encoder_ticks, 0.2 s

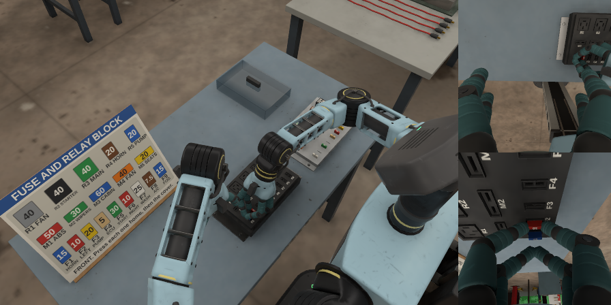R joints 70 26 -76 113 -101 75 84, 369 63 73, -3 45 -89, -100 1 4, 13, tips 18 -14 130, 19 15 131, -19 5 128, -19 -5 128. L joints 121 57 -92 117 -64 103 -28, 378 203 254, 0 0 -100, 0 -100 0, 112, tips 19 66 131, 19 -66 131, -19 -66 131, -19 66 131. Torso joints 695. Base. Camera 96 441 1026, 39 -42 -82, -75 -66 -2
2840,2344,1178,3338,903,2896,3009,13,18,-14,130,19,15,131,-19,5,128,-19,-5,128,3428,2695,997,3374,1324,3224,1735,112,19,66,131,19,-66,131,-19,-66,131,-19,66,131,695,0,0,2048

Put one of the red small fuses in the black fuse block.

2843,2347,1177,3338,910,2891,3008,16,18,-17,130,19,18,131,-19,8,128,-19,-8,128,3428,2695,997,3374,1324,3224,1735,112,19,66,131,19,-66,131,-19,-66,131,-19,66,131,695,0,0,2048
